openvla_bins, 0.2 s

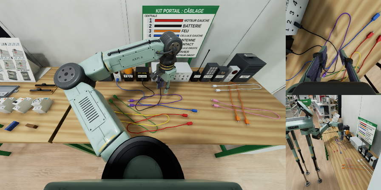R 116 -40 547, 7 60 80, 52 66 -54, 38. Base. Head 0 50. Camera 510, 0 -64 -77

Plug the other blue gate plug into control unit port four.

160 139 119 129 145 147 81 128 128 128 128 128
